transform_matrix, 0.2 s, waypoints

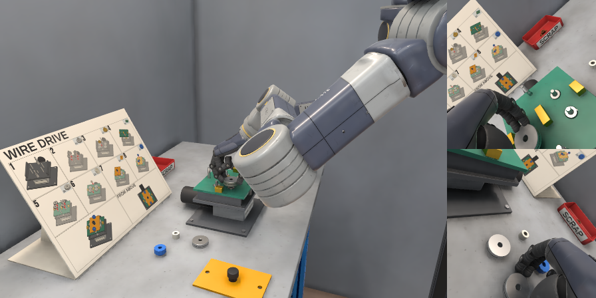R 490 -236 15, 0 0 -100, 82 57 0, 46, tips 15 16 124, 23 77 126, 6 78 125, -10 40 66, -21 39 59. L 458 36 127, 1 0 -100, -100 9 -1, 30, tips 15 -23 124, 24 -69 125, 7 -69 125, -10 -43 56, -22 -41 51. Base. Camera 190 797 486, 34 -88 -33, -93 -35 0
right matrix: -0.573 0.819 -0.001 0.490 0.819 0.573 0.000 -0.236 0.001 0.000 -1.000 0.015; gripper: 0.046; thumb: 0.015 0.016 0.124; index: 0.023 0.077 0.126; middle: 0.006 0.078 0.125; ring: -0.010 0.040 0.066; little: -0.021 0.039 0.059
left matrix: -0.087 -0.996 0.006 0.458 -0.996 0.087 -0.003 0.036 0.002 -0.006 -1.000 0.127; gripper: 0.030; thumb: 0.015 -0.023 0.124; index: 0.024 -0.069 0.125; middle: 0.007 -0.069 0.125; ring: -0.010 -0.043 0.056; little: -0.022 -0.041 0.051
base: 0.000 0.000 0.000

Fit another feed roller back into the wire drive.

right matrix: -0.573 0.819 0.001 0.490 0.819 0.573 -0.002 -0.236 -0.002 0.000 -1.000 0.016; gripper: 0.047
left matrix: -0.087 -0.996 0.005 0.458 -0.996 0.087 -0.003 0.036 0.002 -0.006 -1.000 0.124; gripper: 0.015; thumb: 0.017 -0.047 0.118; index: 0.022 -0.056 0.122; middle: 0.007 -0.059 0.121; ring: -0.011 -0.042 0.056; little: -0.021 -0.040 0.052
